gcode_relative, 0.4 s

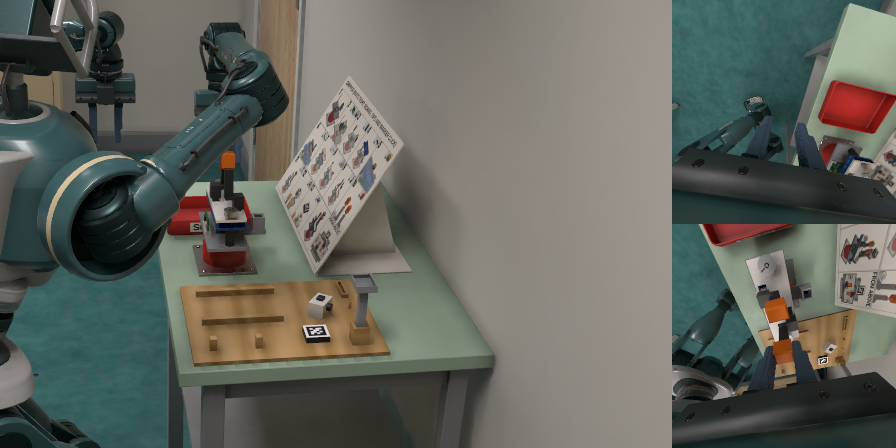R 451 30 215, -10 -22 -97, 87 -50 2, 23. L 364 301 187, -1 -1 -100, 86 -50 -1, 32. Base. Camera -681 -1425 930, 64 65 -41, 74 -67 7

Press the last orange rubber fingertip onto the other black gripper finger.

T1 G91 G1 X0.0 Y-0.2 Z4.1 A0.0 B0.0 C0.0 S0.3
